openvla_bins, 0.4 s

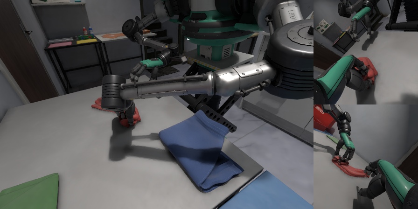R -67 -89 626, -43 88 21, -70 -18 -69, 49, tips 15 15 124, 21 79 126, 4 79 125, -13 79 122, -27 81 109. L -94 47 513, 1 73 68, 19 67 -72, 18, tips 15 -26 125, 21 -57 126, 4 -61 125, -13 -58 122, -27 -62 109. Base. Camera 487, -5 -82 -57

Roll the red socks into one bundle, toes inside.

128 128 128 128 128 128 128 128 128 128 128 128 128 128 128 128 128 128 128 128 128 128 127 126 131 144 126 130 0 128 123 128 128 134 128 128 132 129 128 134 128 128 133 128 128 128 128
